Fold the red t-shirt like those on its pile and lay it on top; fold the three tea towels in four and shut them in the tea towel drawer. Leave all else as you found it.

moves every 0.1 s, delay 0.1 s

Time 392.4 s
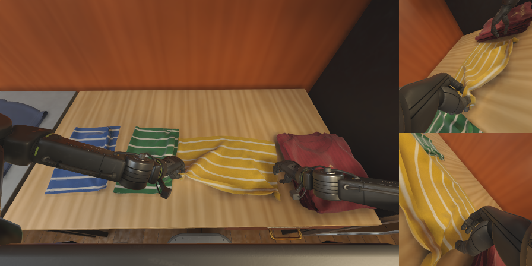C555 R575661310501600500470500595023t513521605i518557605m504558605r489558602l476559592e625567253 L480646304508599489444496418000t515456601i518452606m504468602r489461602l477461591e394570293 E500554

R496476501i500501500
R494474502i500501500m500502500
R492475503
R489479505
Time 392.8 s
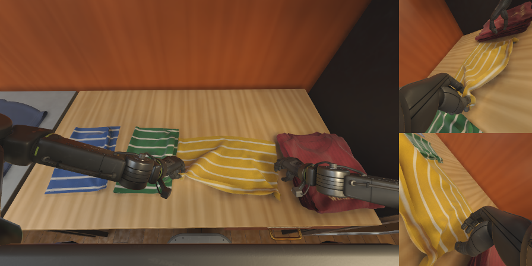C555 R575655311501600500470500595026t512520605i518559605m504559605r489560602l476561592e626564250 L480646304508599489444496418000t515456601i518452606m504468602r489461602l477461591e394570293 E500554

R484483509501501500500
R477485513
R470487518502502500500e493505529
R462488522e489507539
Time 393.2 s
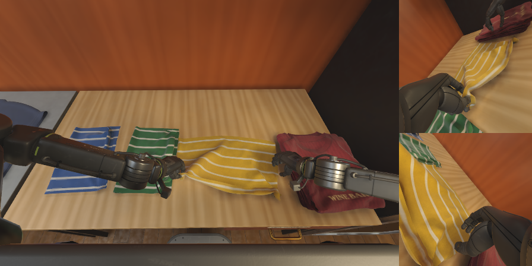C555 R570649314501600501471500596027t512520605i518559605m504560605r489560602l476561592e626564252 L480646305508599489444496418000t515456601i518452606m504468602r489461602l477461591e394570293 E500554

R456489526502502500500e484508548
R452490528e479510552
R448491530502501501500e474510555
R446492531502501501500
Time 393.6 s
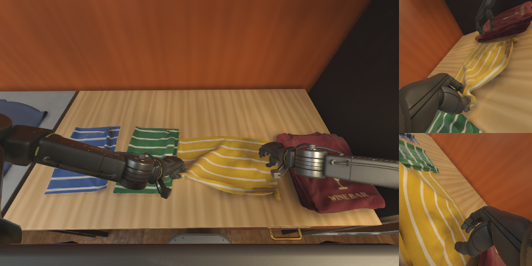C555 R558646322500600502473498596027t512520605i518559605m504560605r489560602l476561592e622567265 L480646304508599489444496418000t515456601i518452606m504468602r489461602l477461591e394570293 E500554

R445494530502502501500
R445495529502502500500
R446496527
R448497526502501500500e458509543
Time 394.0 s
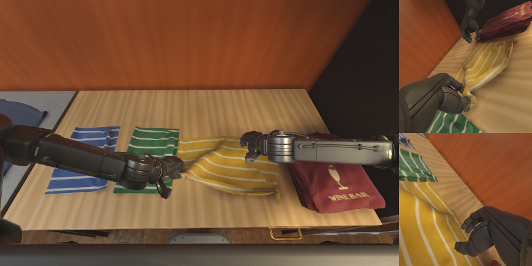C555 R541644332500600504474497597027t512520605i518559605m504560605r489560602l476561592e612570282 L480646304508599489444496418000t515456601i518452606m504468602r489461602l477461591e394570293 E500554

R449499524501502501500
R450500524501502501500
R449502523501503501500
R448504523501503500500e450510530
